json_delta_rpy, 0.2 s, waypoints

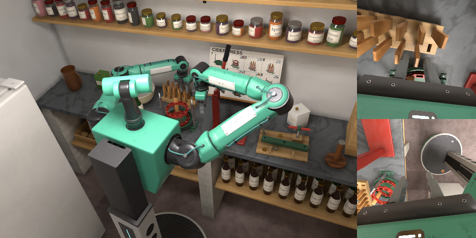R 381 -144 360, -1 0 -100, -95 -31 1, 42. L 719 177 130, 0 0 -100, 2 -100 0, 31. Base. Camera -611 -712 1341, 60 44 -67, 50 -86 -11

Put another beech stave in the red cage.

{"right": {"position": {"x": -0.2, "y": 0.3, "z": 0.2}}, "left": {"position": {"x": -0.2, "y": 0.4, "z": -1.5}, "rotation": {"roll": 0.0, "pitch": -0.1, "yaw": 0.0}}, "base": {"forward": -0.2, "left": 0.6, "turn_left": 0.0}}
